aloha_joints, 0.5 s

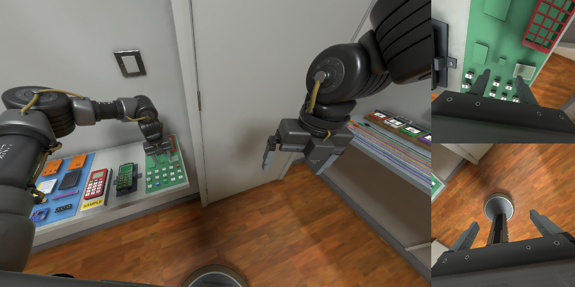R joints 136 27 -97 133 -70 39 -159, 353 -158 320, 0 0 -100, 0 -100 0, 110. L joints 97 33 -116 85 -69 8 -7, 576 301 44, 0 0 -100, 51 -86 0, 55. Torso joints 823. Camera 132 6 595, 72 5 -69, 7 -100 0
[1.701, 0.568, -2.029, 1.488, -1.196, 0.141, -0.117, 0.50, 2.378, 0.476, -1.690, 2.330, -1.222, 0.686, -2.777, 1.00, 0.823]

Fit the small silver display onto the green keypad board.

[1.655, 0.437, -2.020, 1.301, -1.183, 0.182, -0.127, 0.50, 2.377, 0.474, -1.690, 2.329, -1.222, 0.686, -2.776, 1.00, 0.823]
